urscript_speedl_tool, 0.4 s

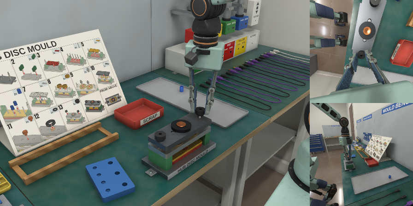R 131 429 802, 0 100 0, -96 0 29, 27. Base. Camera 561, 0 46 89, 100 0 0

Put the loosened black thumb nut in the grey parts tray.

speedl(in_tool([-0.012, -0.002, -0.031, 0.00, 0.00, 0.16]), a=5)
rq_move(223)
set_base([0.000, 0.000, 0.000])
